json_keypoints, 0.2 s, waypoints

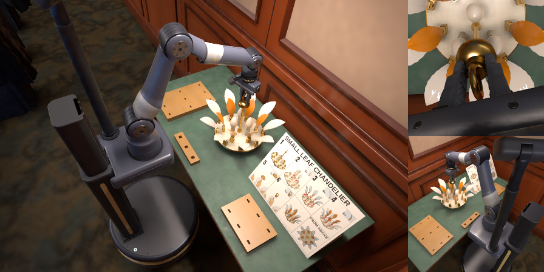R 548 -60 260, 0 0 -100, -22 97 0, 25. Base. Camera -55 -752 1096, 31 55 -78, 88 -48 1
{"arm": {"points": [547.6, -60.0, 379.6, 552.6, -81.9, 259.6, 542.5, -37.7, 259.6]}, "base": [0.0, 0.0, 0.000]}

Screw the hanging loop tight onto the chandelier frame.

{"arm": {"points": [546.9, -58.8, 379.7, 549.3, -91.9, 259.4, 545.5, -23.7, 260.0]}, "base": [0.3, -0.4, -0.001]}
